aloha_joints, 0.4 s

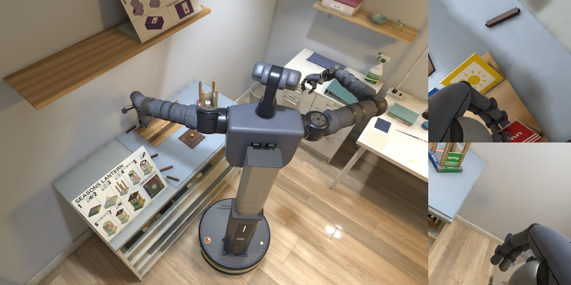R joints 96 69 -104 91 110 -49 -31, 560 -350 329, 0 0 -100, 71 71 -1, 24, tips 15 27 125, 23 67 125, 6 66 125, -10 40 66, -22 39 60. L joints 59 63 -97 40 114 -66 -157, 424 661 88, 28 37 -88, 54 70 47, 0, tips 15 -42 123, 23 -53 125, 6 -53 125, -10 -43 56, -22 -42 51. Torso joints 877. Base. Camera -703 203 1415, 61 -1 -79, 4 -100 4
[1.036, 1.104, -1.700, 0.697, 1.984, -1.151, -2.746, 0.00, 0.015, -0.042, 0.123, 0.023, -0.053, 0.125, 0.006, -0.053, 0.125, -0.010, -0.043, 0.056, -0.022, -0.042, 0.051, 1.682, 1.211, -1.813, 1.592, 1.927, -0.858, -0.549, 0.25, 0.015, 0.027, 0.125, 0.023, 0.067, 0.125, 0.006, 0.066, 0.125, -0.010, 0.040, 0.066, -0.022, 0.039, 0.060, 0.877, 0.000, 0.000, 0.000]

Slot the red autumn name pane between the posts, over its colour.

[1.150, 1.249, -1.689, 0.935, 1.875, -1.215, -2.617, 0.00, 0.020, -0.078, 0.102, 0.019, -0.034, 0.115, 0.004, -0.034, 0.113, -0.010, -0.043, 0.056, -0.021, -0.041, 0.051, 1.682, 1.212, -1.813, 1.592, 1.927, -0.857, -0.550, 0.25, 0.015, 0.027, 0.125, 0.024, 0.068, 0.125, 0.006, 0.066, 0.125, -0.010, 0.040, 0.065, -0.021, 0.039, 0.059, 0.877, 0.000, 0.000, 0.000]
